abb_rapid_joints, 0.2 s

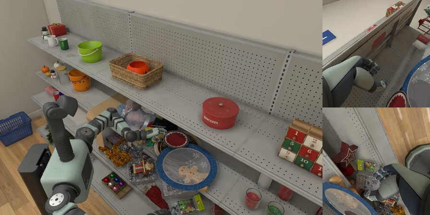R joints 97 43 62 97 21 -4 89, 586 -85 922, 55 83 -13, -7 -11 -99, 44, tips 13 11 104, 17 67 105, 3 68 105, -11 68 102. L joints 69 73 101 138 -22 76 -115, 530 271 1099, 72 18 -67, -66 -12 -74, 32, tips 13 -17 104, 18 -62 105, 3 -62 105, -10 -62 102. Torso joints 736. Camera 482 -791 2079, 3 82 -58, 100 -4 0
T_ROB_R: MoveAbsJ [96.9,43.0,61.8,96.8,20.5,-3.9,89.1], vmax, fine, tool0;
T_ROB_R: g_MoveTo 44.1;
T_ROB_R: Set_thumb [12.7,11.0,104.5];
T_ROB_R: Set_index [17.3,67.3,105.2];
T_ROB_R: Set_middle [3.2,68.0,104.9];
T_ROB_R: Set_ring [-10.5,67.8,101.9];
T_ROB_L: MoveAbsJ [69.2,72.5,101.4,137.7,-22.3,76.2,-115.1], vmax, fine, tool0;
T_ROB_L: g_MoveTo 32.2;
T_ROB_L: Set_thumb [12.8,-17.2,104.2];
T_ROB_L: Set_index [18.1,-61.9,105.2];
T_ROB_L: Set_middle [3.0,-62.1,105.4];
T_ROB_L: Set_ring [-10.4,-61.9,102.4];
Set_torso [736.0];

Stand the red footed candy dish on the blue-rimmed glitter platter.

T_ROB_R: MoveAbsJ [96.6,42.9,61.8,96.7,20.3,-3.8,88.9], vmax, fine, tool0;
T_ROB_R: g_MoveTo 43.8;
T_ROB_R: Set_thumb [12.6,11.5,104.5];
T_ROB_R: Set_index [17.3,67.6,105.2];
T_ROB_R: Set_middle [3.3,68.1,104.9];
T_ROB_R: Set_ring [-10.5,68.0,101.9];
T_ROB_L: MoveAbsJ [81.5,74.4,81.4,137.0,-34.9,72.5,-119.4], vmax, fine, tool0;
T_ROB_L: g_MoveTo 32.0;
T_ROB_L: Set_thumb [13.0,-17.1,104.2];
T_ROB_L: Set_index [18.0,-62.0,105.1];
T_ROB_L: Set_ring [-10.3,-62.4,102.3];
Set_torso [738.3];
